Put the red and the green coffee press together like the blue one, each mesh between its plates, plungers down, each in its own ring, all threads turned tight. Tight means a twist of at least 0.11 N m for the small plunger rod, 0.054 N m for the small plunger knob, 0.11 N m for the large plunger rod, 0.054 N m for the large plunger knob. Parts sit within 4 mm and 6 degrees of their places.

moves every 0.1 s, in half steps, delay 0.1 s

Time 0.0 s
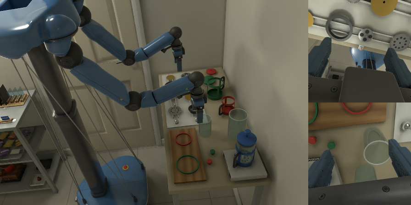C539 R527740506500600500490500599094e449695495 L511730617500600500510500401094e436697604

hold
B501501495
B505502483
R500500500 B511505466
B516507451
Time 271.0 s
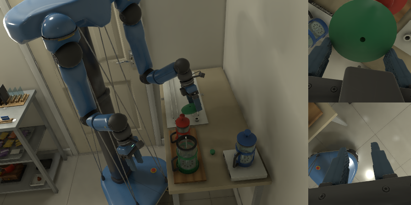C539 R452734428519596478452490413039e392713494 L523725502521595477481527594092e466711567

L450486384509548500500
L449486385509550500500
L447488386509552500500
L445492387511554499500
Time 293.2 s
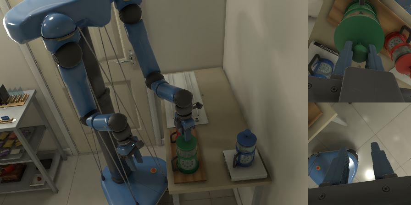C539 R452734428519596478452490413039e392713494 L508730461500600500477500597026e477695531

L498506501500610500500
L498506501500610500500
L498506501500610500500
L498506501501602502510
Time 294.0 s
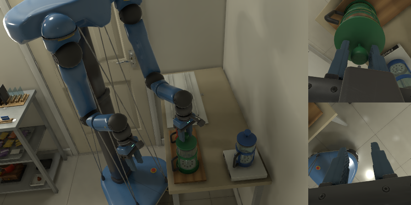C539 R452734428519596478452490413039e392713494 L508731461500600500578500563036e476695531

L501498502500452500500
L501498502500408500500
L500498500499388498500
L500500500499386498500
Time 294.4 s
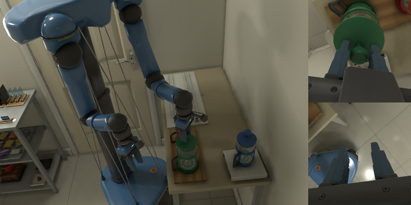C539 R452734428519596478452490413039e392713494 L508731462500600500530500595036e476695531

L500500500500386500500
L500498500500386500500
L500498500500386500500
L500498500500386500500
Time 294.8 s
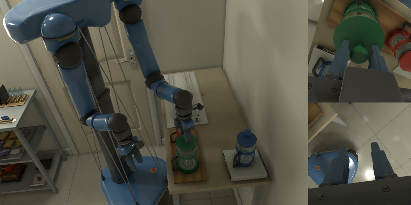C539 R452734428519596478452490413039e392713494 L508731462500600500447500585036e476695531

L500498500500386500500
L500500500500386500500
L500500500500386500500
L500498500500384500500
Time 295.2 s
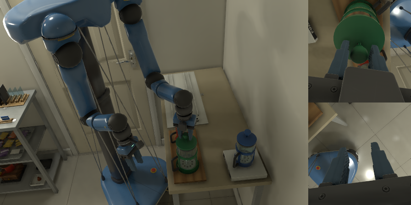C539 R452734428519596478452490413039e392713494 L508731461500600500401500513036e476695531

L498498501500384500500
L498500501500386500500
L500500500500386500500
L500498500500386500500
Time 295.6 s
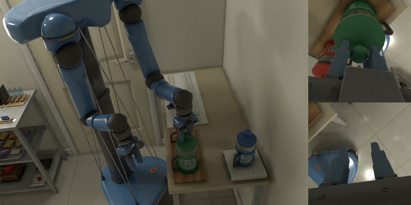C539 R452734428519596478452490413039e392713494 L508731461500600500426500432036e476695531

L500498500500386500500
L500500500500386500500
L500500500500386500500
L500498500500386500500
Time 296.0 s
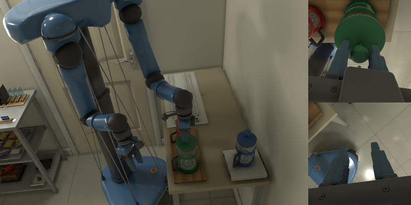C539 R452734428519596478452490413039e392713494 L508731461500600500505500400036e476695531

L500498500500386500500
L500498500500386500500
L499500503500386500500
L499500503500392500464
